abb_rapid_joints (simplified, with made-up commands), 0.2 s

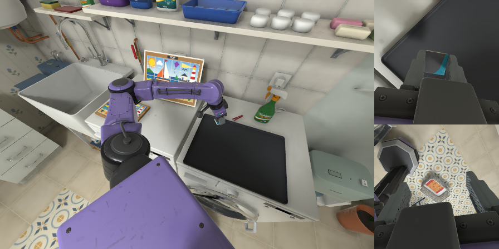R joints 151 -6 -92 82 77 -130 -37, 258 -561 464, 0 0 -100, 0 -100 0, 94. L joints 68 74 108 118 -80 -83 44, 508 283 90, 34 -15 -93, -40 -92 0, 36. Torso joints 750. Base. Head 50 52. Camera 98 58 608, 39 47 -79, 77 -64 0
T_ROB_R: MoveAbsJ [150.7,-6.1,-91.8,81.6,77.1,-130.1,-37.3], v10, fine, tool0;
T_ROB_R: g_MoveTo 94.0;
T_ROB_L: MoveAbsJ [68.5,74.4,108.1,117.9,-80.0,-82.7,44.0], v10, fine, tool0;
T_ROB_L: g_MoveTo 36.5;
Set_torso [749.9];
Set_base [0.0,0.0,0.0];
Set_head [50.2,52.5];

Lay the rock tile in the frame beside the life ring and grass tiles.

T_ROB_R: MoveAbsJ [150.6,-6.1,-91.8,81.7,77.0,-130.0,-37.5], v10, fine, tool0;
T_ROB_L: MoveAbsJ [66.6,93.6,107.2,123.8,-71.0,-74.1,19.5], v400, fine, tool0;
T_ROB_L: g_MoveTo 0.0;
Set_head [50.1,52.4];
